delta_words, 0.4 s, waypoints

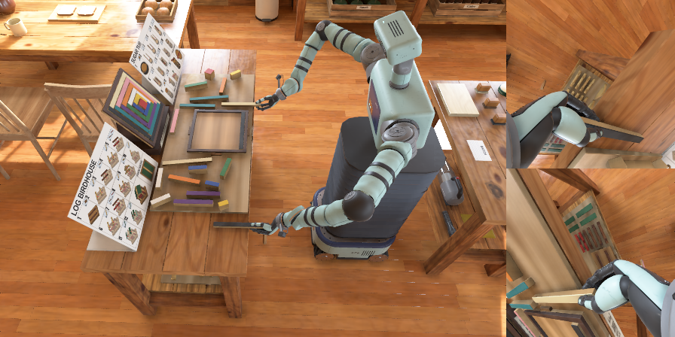R 14 1226 1323, -97 0 -25, -1 100 6, 8, tips 13 29 104, 18 49 105, 3 49 105. L -10 1240 641, -98 5 19, -5 -100 0, 8, tips 13 -28 104, 18 -48 106, 3 -49 106. Base. Camera 2048, -1 80 60, 100 1 0

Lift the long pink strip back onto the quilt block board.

R right 0 open 3t500499500i500502500m500501500 L down 1 open 3t500501500i500498500m500499500 B500500500
